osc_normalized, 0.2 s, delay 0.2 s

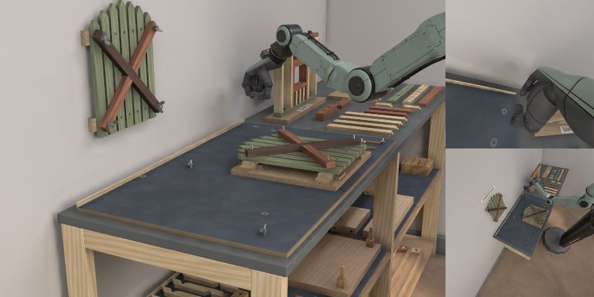R 793 -303 110, 3 5 -100, 90 -44 1, 13, tips 22 34 129, 23 79 130, 8 52 89, -13 48 79. Base. Camera -33 1626 580, 43 -86 -29, -90 -44 -2

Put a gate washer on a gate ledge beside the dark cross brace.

[-0.003, -0.025, -0.097, -0.026, 0.015, 0.207, 0.77, 0.000, 0.000, 0.000, 0.000, 0.000, 0.000, 0.000, 0.000, 0.000, 0.000, 0.000, 0.000, 0.000, 0.000, 0.000]
